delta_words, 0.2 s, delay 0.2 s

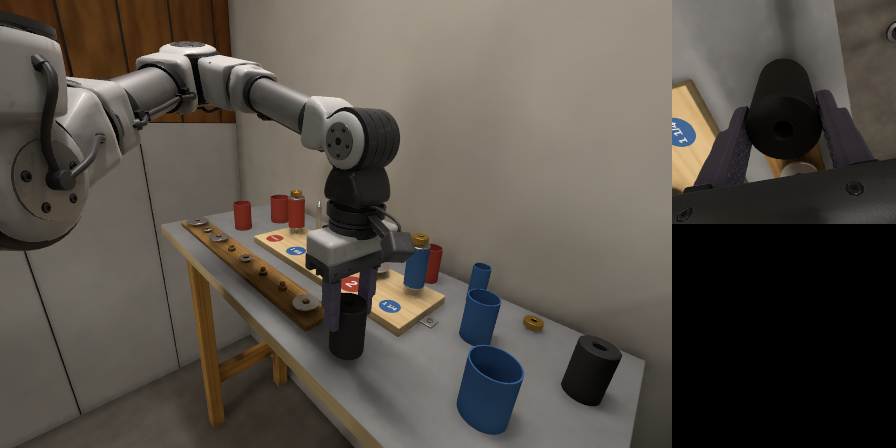R 28 254 345, 0 100 0, -78 0 -63, 48. Base. Camera 327, 2 35 94, 100 -4 0

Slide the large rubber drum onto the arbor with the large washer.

R right 18 up 67 away 55 close 6
